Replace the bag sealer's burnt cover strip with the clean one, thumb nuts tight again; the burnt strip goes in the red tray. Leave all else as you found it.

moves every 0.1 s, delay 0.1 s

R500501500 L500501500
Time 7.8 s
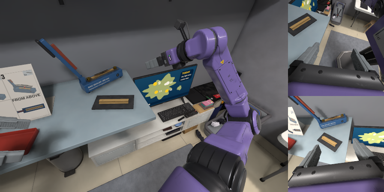C540 R511555376441554560572502569094e592593327 L422571296569562538550497414094e383553192

R498505497498500498500
R495510491496500496500
R490520482492499491500
R485529473487499487500
R482535467484499483500
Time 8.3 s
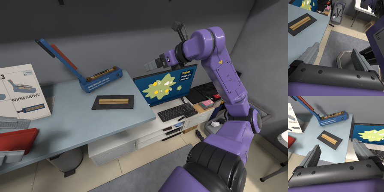C540 R509558374443558558572502569094e592591327 L422571296569562538550497414094e383553192

R481538464482499482500
R482536466484498483500
R485531471486498485500
R489524478489499488500
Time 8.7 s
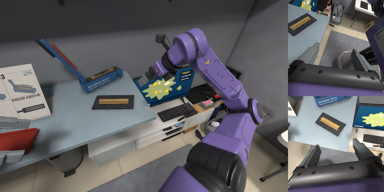C540 R503570362456578544571501570094e591582331 L422571296569562538550497414094e383553193

R493517484492499492500
R496510490495500495500
R498505495
hold
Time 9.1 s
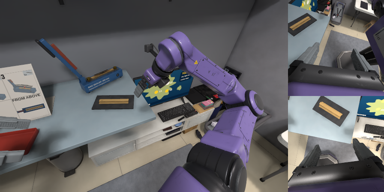C540 R500576356465587535570500571094e588577333 L422571296569562538550497414094e383553193

hold
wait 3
R500502500
hold
hold
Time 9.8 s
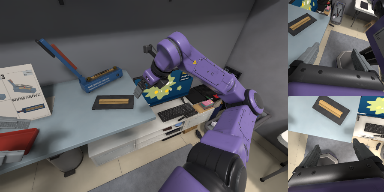C540 R500577356466588534571500571094e588576334 L422571296569562538550497414094e383553193

hold
R500500500 L500500500
R500495500e499492500 L500495500e500493500
R500487500e499484500 L500487500e500485500
R500478500e499475501 L500478499e500476500
R500473500e499471501 L500473499e501471500
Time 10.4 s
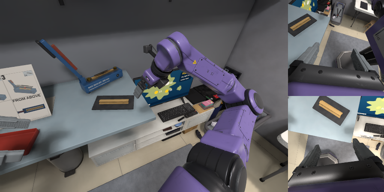C540 R500577356466588534571500571094e588576334 L422570296569562538550497414094e383553192

R500473499e499471501 L500473499e501471500
R500479500e500475500 L500479500e500475500
R500488500 L500488500
hold
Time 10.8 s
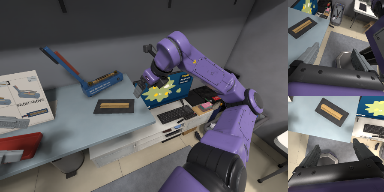C540 R500576356466588534571500571094e588576334 L422570296569562538550497414094e383553193

hold
hold
hold
hold
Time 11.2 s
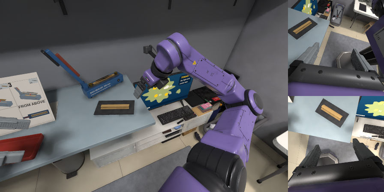C540 R500577356466588534571500571094e588576334 L422571296569562538550497414094e383553192

B502500500
B511500500
B524500500
B538500500
B550500500
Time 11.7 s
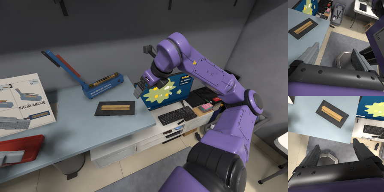C540 R499577356466587534571500571094e587576335 L422570296569562538551497414094e382553194

B559500500
B565500500
B568500500
B568500500
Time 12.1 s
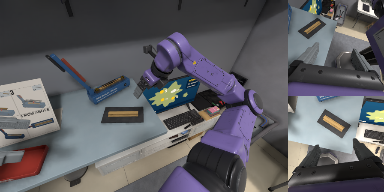C540 R500577356466588534571500571094e588576334 L422571296569562538551497414094e383553192

B564500499
B557500499
B548500500
B537500500
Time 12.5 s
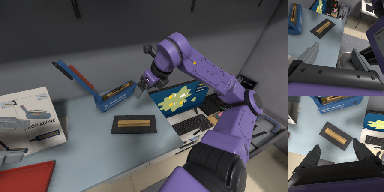C540 R500577356466588534571500571094e589576333 L422571296569562538550496414094e384553192

B523500500
B509500501
B501500508
B499500519
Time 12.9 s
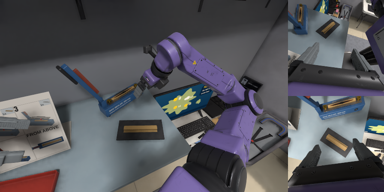C540 R500577355467588534571500571094e589576333 L422571296569562538550496414094e384553192

R500500498 B499500533
B500500546
B500500557
R498501500500499500500 L498501499 B500500566
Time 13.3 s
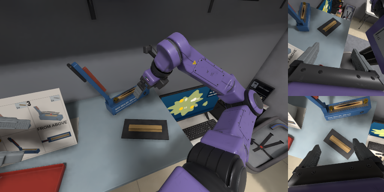C540 R499577356466588534571500571094e588576334 L422571296569562538550497414094e383553192

B500500573
B500500579
R499501499 L500501499 B500500583
B500500585
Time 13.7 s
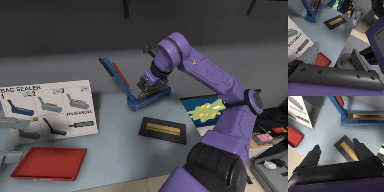C540 R499577356466588534570500571094e588576334 L422571296569562538550497414094e383553192

B500500584
B500500582
B500500577
B500500571
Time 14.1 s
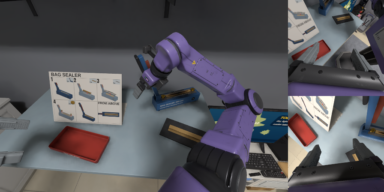C540 R499577355466588534570500571094e588576334 L422571296569562538550497414094e383553192

R501501501 B500500562
B500500552
B500500540
R502501500 B500500528
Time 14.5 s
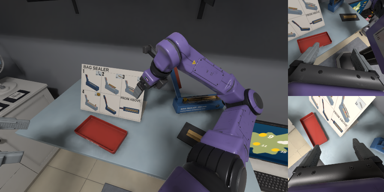C540 R499577356466588534570500571094e588576334 L422571296569562538550497414094e383553192

L502501501 B500500515
R502501500
hold
hold
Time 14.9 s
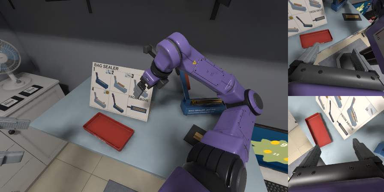C540 R500577356466588534570500571094e588576334 L422571296569562538550497414094e383553192

L500501500
R500501500500501500500
R500501500
hold
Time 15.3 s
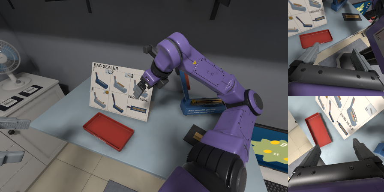C540 R500577356466588534570500571094e588576334 L422571296569562538550497414094e383553192

hold
R506504501497506502500
R513507503494513505500
R525513506489524510500
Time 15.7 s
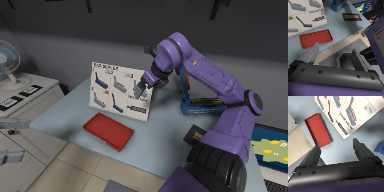C540 R501577356466588534573502568094e588577334 L422571296569562538550497414094e383553192

R534517508486533513496
R544522509481542515500
R551524510478547516500
R558525510477551516500
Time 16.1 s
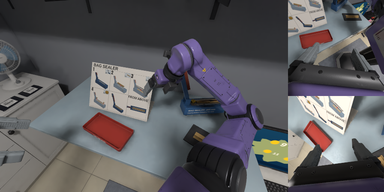C540 R512583359465588531591524533090e592589328 L422571296569562538550497414094e383553192

R563525510477552515495
R567525509477551513500e516526458
R570524509478550511500e518513456
R573523511479548507500
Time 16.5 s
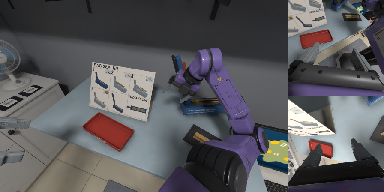C540 R534591362466590527585541468085e597603315 L422571296569562538550497414094e383553192

R573522514480548504495
R572523520481548502500
R568524526481549500495
R562526535481550497500
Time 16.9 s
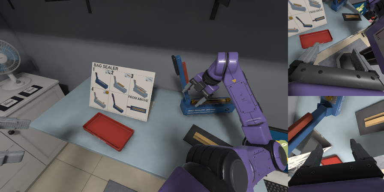C540 R558599368475594522550532419075e602605302 L422571296569562538550497414094e383553193

R553526542481551495500
R541525545483548493500
R530523545485543492500
R520519539488535492500
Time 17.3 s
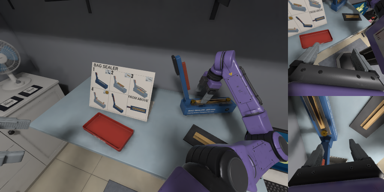C540 R576607381489599510496510401075e603599306 L422571296569562538551497414094e383553192

R514515533491528493500
R509510524495521494500
R506507517497514495500
R503504509499508497500
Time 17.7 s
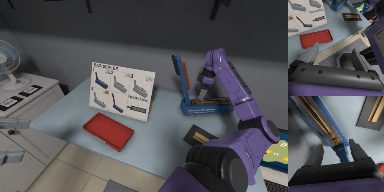C540 R580612392498600501464500407075e599593317 L422571296569562538551497414094e383553192

hold
hold
hold
R497509500500506500486
R494518500500513500466
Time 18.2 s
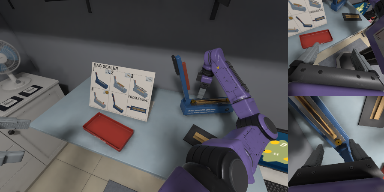C540 R581613394500600500460500408075e598592319 L422571296569562538550497414094e383553192

R490529500500520500500
R489532500501523500492e496518497
R491529500501521500500e497515496
R493521500501516500500
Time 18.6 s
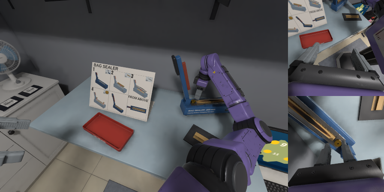C540 R578620394500600500443500418033e597598318 L422571296569562538550497414094e383553192

R496512499500509501500
R498506500
hold
R500501500500500500500
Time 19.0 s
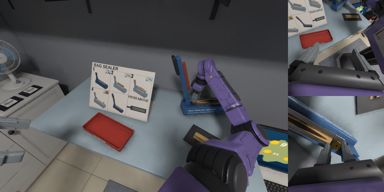C540 R577626394500600500432500427033e596601317 L422571296569562538550497414094e383553192

hold
R500501500
R500503500
R500506500
R500507500
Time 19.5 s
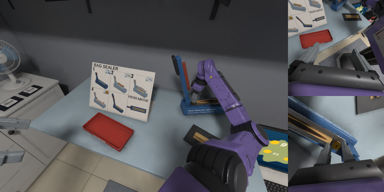C540 R577626394500600500432500427033e596601317 L422571296569562538550497414094e383553192

R500508500
R500508500
R500508499
hold
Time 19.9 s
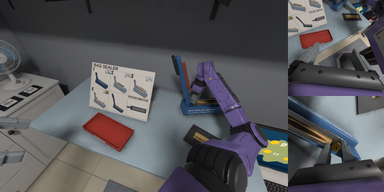C540 R577628394500600500432500427033e596602317 L422571296569562538550497414094e383553192

R500503500
hold
hold
hold
R500501501500477500483
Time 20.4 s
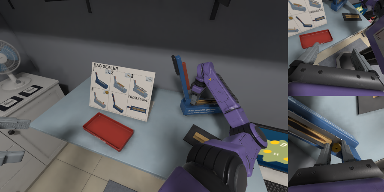C540 R577629394500600500432500427033e596603317 L422571296569562538550497414094e383553192

R500501502500454500500
R501501503500435500500
R500501504500431499500
R500501504500430499500
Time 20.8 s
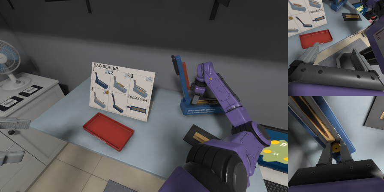C540 R577629394499600500477500403026e597601317 L422571296569562538550497414094e383553193

R499501504500430499500
R498501504500430500500
R498502503500433500500
R498502502500453500500
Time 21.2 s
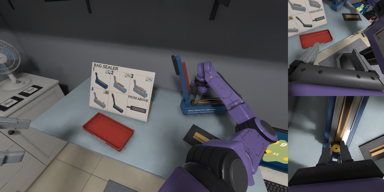C540 R576629396500600500557501418026e598596317 L422571296569562538550497414094e383553193

R499502501500479500510
R500502500500516500507
R501502499500545500500
R502501498500564500500
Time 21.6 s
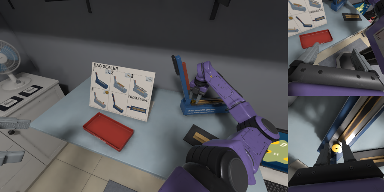C540 R576629396500600500571500430033e599594317 L422571296569562538550497414094e383553192

R502501497500570500500
R500501496500570500500
R499501496500570500500
R499501496500570500500
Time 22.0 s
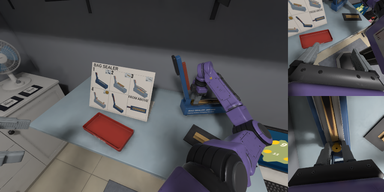C540 R577629395500600500497500400033e597599317 L422571296569562538550497414094e383553192

R499501497500566500500
R499501498500547500500
R499501499500520500483
R500501500500484500500
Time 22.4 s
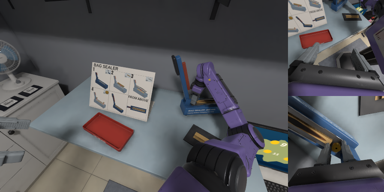C540 R576629394500600500433500426033e595605317 L422571296569562538550497414094e383553192

R501501502500455500500
R501501503499437500500
R501501503499430499500
R500501504500429499500
